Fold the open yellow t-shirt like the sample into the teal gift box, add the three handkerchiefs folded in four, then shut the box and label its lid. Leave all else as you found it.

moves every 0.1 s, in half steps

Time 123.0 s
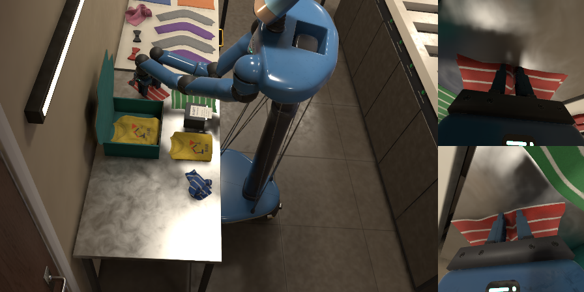C551 R464912670500600500572500430025e543866661 L447912653500600500428500569023e507838601

R500504500500500500497 L500504500500500500497
hold
R500504502500500500497 L500504500500500500497
hold
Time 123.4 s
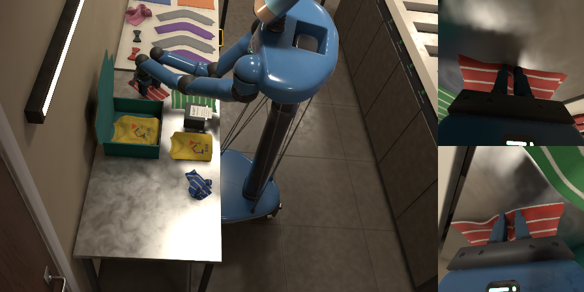C551 R464912670500600500572500430020e543866661 L447912653500600501428500569018e507838601

R500504500500500498497 L500504500500500498497
hold
R500504500500500500497 L500504498500500500497
hold
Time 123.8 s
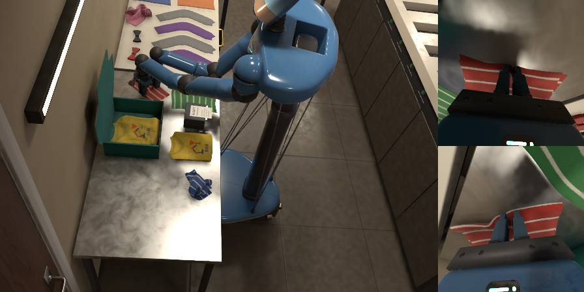C551 R464912670500600500572500430015e543866661 L447912653500600501428500569012e506838601

R500504500500500500497 L500504498500500500497
hold
R500504502500500500497 L500504500500500500497
hold
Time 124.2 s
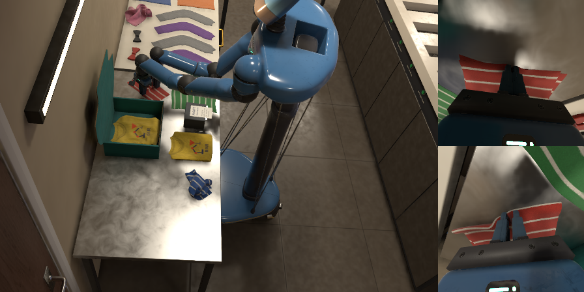C551 R464912670500600500572500430012e543866661 L447912653500600501428500569004e507838601

R500504500500500498497 L500504500500500500497
hold
hold
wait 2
L500504498498500500506
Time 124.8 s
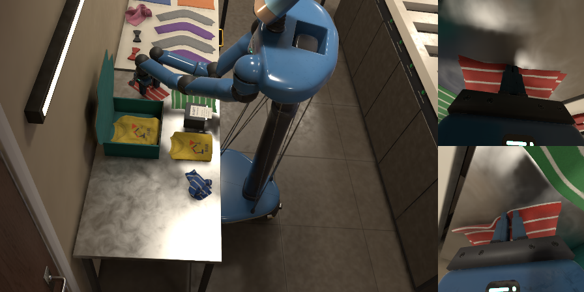C551 R464912670500600500572500430012e542866661 L447912653500600501428499569002e507838601

hold
hold
hold
hold
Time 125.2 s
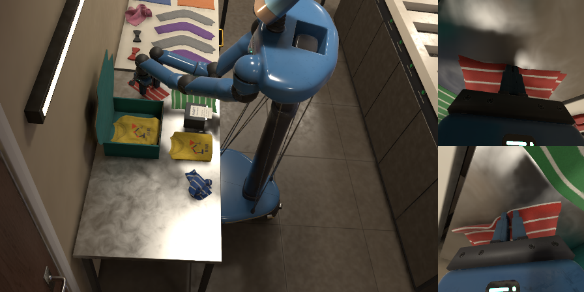C551 R464912670500600500572500430012e542866661 L447912653500600500428500569002e507838601

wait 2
R500500502500500500540 L502502500502500498492
R500496502500500500540
R500490500500500500540 L500500498504500497500
R500484500500500500540 L500498498503500495500
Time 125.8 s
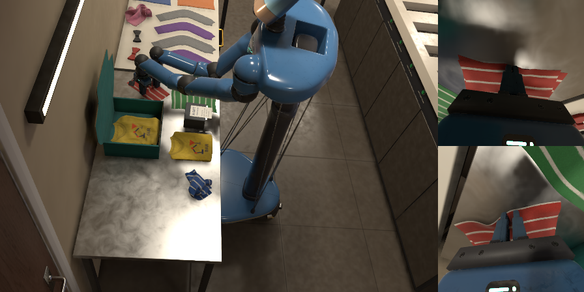C551 R464911670500600500572499430019e543866661 L447912653501600502428500569002e507838601

R500484500500500500536 L500496498505500495500
R500486500 L500494500505500495500
R500488500 L500496500507500493500
R500488500 L500494500509500493500
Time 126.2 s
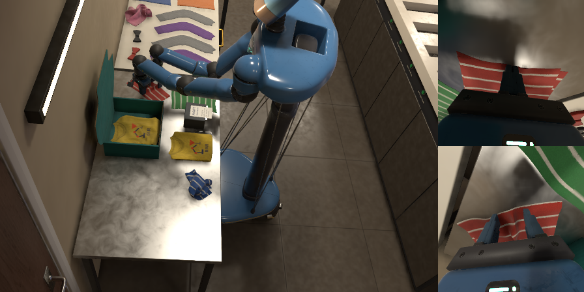C551 R464908670500600500572499430051e542865661 L447911653506600506428500569002e505838600

R500490500 L500494500509500493500
R502492500 L502496500507500493500
R502494500 L500498500507498493500
R502496500
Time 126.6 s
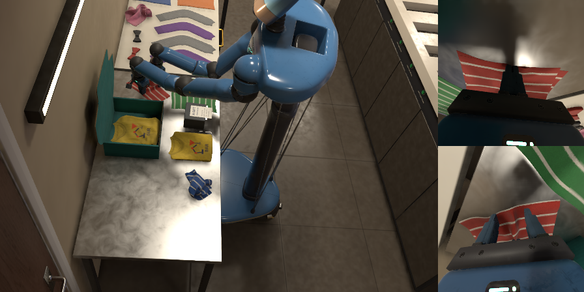C551 R464907670500600500572500430055e542865661 L448911653511599512427500569002e503837598

L500498500502500498500
hold
hold
hold
R495500497500498500495 L500500500502498500500
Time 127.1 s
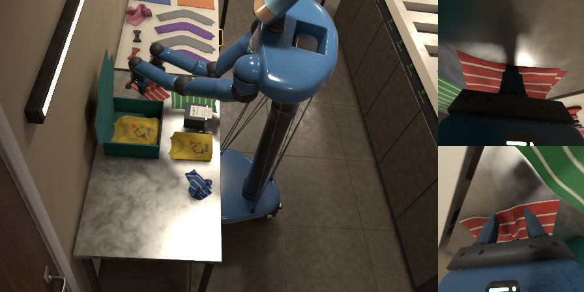C551 R464906670500600500572499430055e542865661 L447910653512598513427500569002e503836598

R489502496500494500500 L500502500502496500500
R485504494500492500500 L500502498502492498500
R483504493500490500500 L500502498503490495500
R483504495500490500500 L502502500506490497500
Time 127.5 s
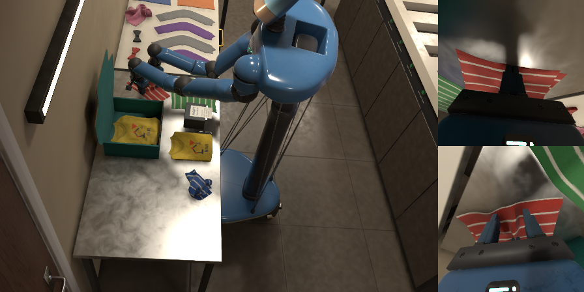C551 R461907669501600500576499435050e539863661 L447911653513598515424500565002e503837597

R487506496500490502500 L502500500504490497500
R495508497 L500500500502492498500
R500508498500496500500
R500510500 L500498500502498500500
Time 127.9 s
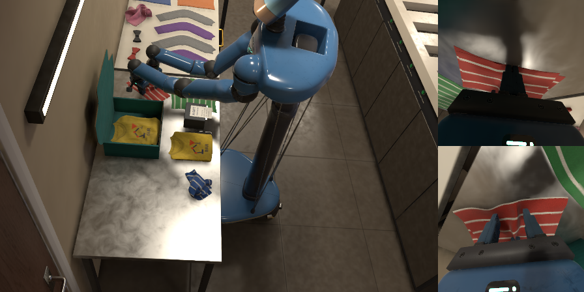C551 R460909668500600500579500439050e538863661 L447911653514597518421500561002e503838596

R498510500 L500498500
R500512500
R500512500
R502512500
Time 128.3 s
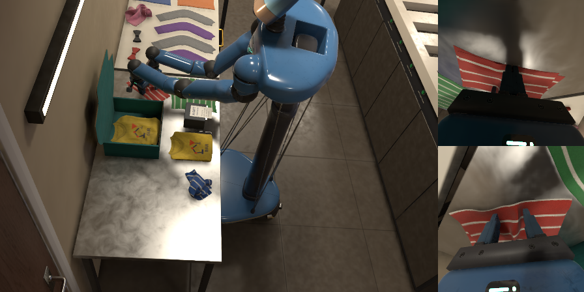C551 R460912668500600500579499439050e538863661 L447911653514597519420500560002e503839596

R502508500
R500504500
hold
hold
hold
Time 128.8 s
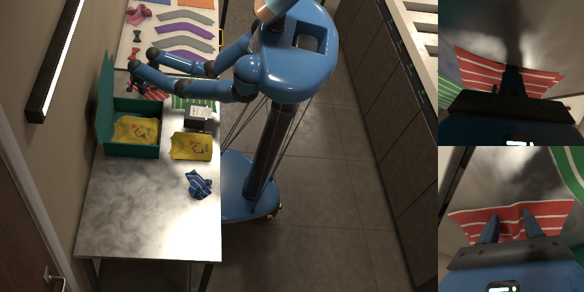C551 R459912668500600500579500439050e538863661 L447911653514597519420500560002e503839596

hold
hold
L498502502
hold
hold
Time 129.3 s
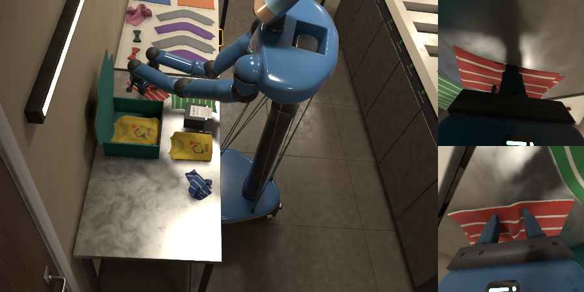C551 R459912668500600500579500439050e538863661 L447911653514597519420500560002e503838596

hold
hold
R502504500500500500497
hold
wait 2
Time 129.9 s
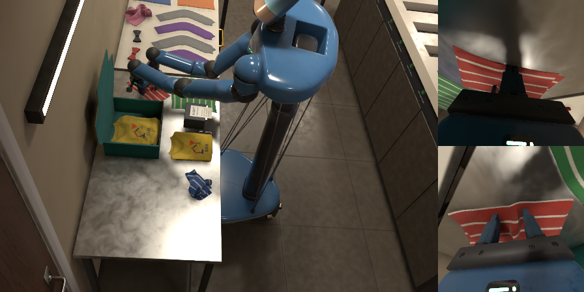C551 R460912668500600500579500439047e539863661 L447911653514597519420500560002e503838596

R500504500500500500497
hold
R502504500500500498497
hold
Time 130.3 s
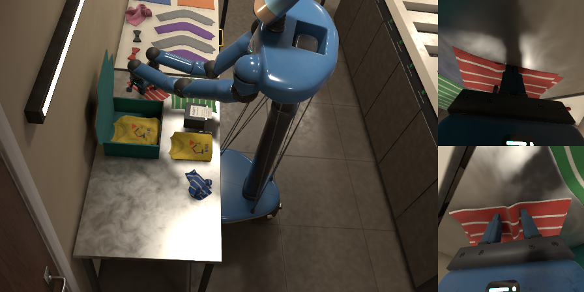C551 R460912668500600500579500439042e538863661 L447911653514597519420500560002e503838596

R502504500500500500497
hold
R502504500500500500497
hold
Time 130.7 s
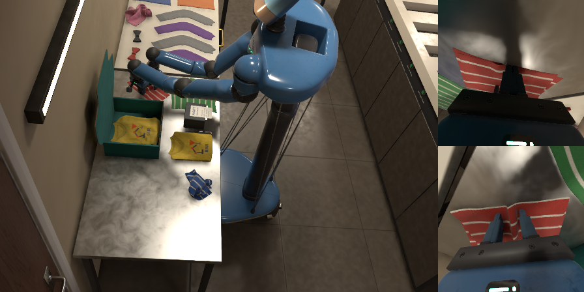C551 R460912668500600500579500439036e539863661 L447911653514597519420500560002e503838596

R500504500500500498497
hold
R502504500500500500497
hold
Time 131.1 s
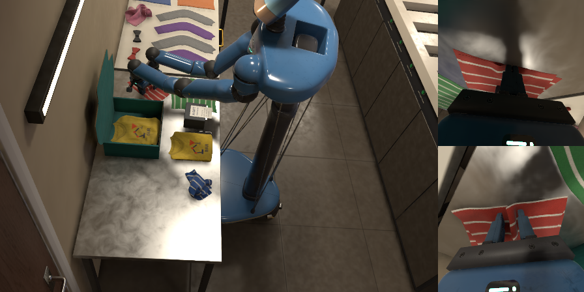C551 R459912668500600500579500439030e538863661 L447911653514597519420500560002e503838596

R502504500500500500497
hold
R502504500500500500497
hold
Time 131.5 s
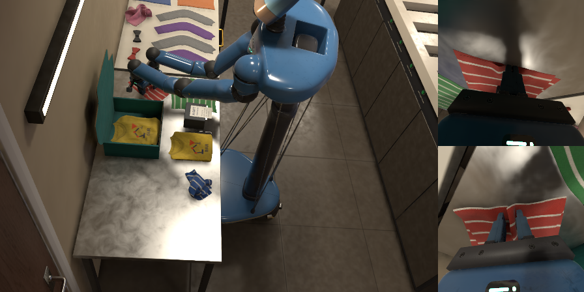C551 R460912668500600500579500439025e539863661 L447911653514597519420500560002e503838596

R500504500500500498497
hold
R502504500500500500497
hold
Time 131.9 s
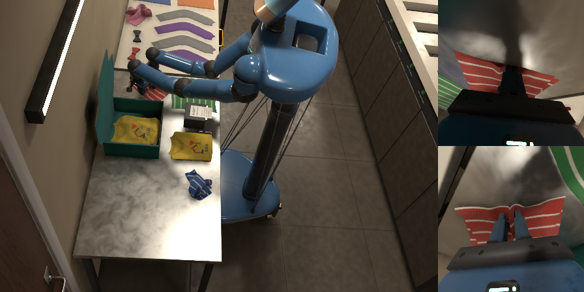C551 R460912668500600500579500439020e538863661 L447911653514597519420500560002e503838596

R502504500500500500497
hold
R502504500500500500497
hold
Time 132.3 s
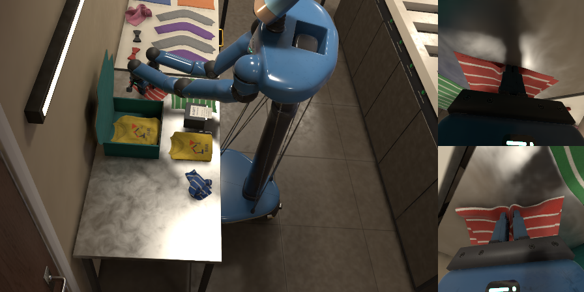C551 R460912668500600500579500439015e539863661 L447911653514597519420500560002e503838596

R500504500500500498497
hold
R500504500500500500497
hold
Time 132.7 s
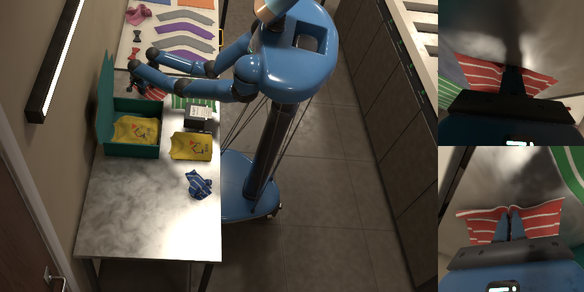C551 R459912668500600500579500439010e538863661 L447911653514597519420500560002e503838596

R502504500500500500497
hold
R502504500500500500497
hold
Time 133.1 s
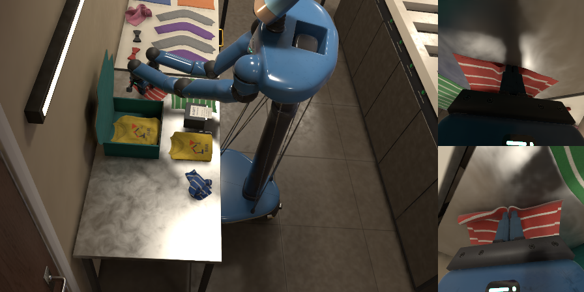C551 R460912668500600500579500439005e539863661 L447911653514597519420500560002e503838596

hold
R502504500500500498506
hold
hold
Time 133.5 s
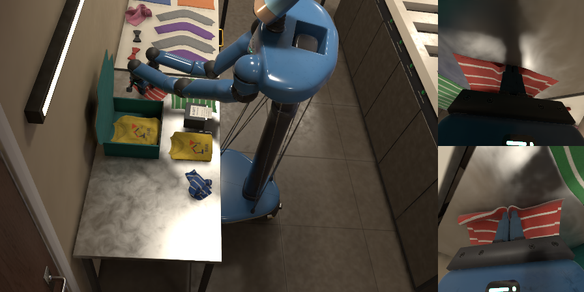C551 R460912668500600500579500439006e538863661 L447911653514597519420500560002e503838596

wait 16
R500504500500500500492
R500502500 L500498500498500500500
R502500500498500500500
R502498500 L500498500
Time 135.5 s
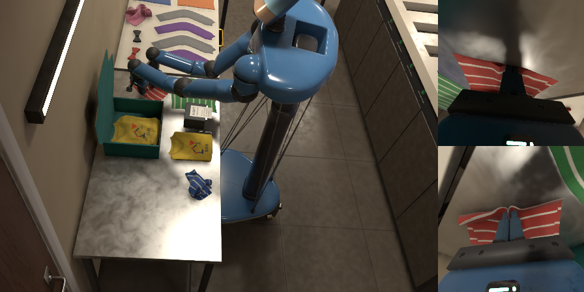C551 R460912668500600499579500439006e539863661 L447911653514597518420500560002e503838596

R500494500498500502500 L500496500498500502500
R500490500499500504500 L500494500499500504500
R500484500499498508500 L500488500501500506500
R500478500500498510500 L500482500502500510500
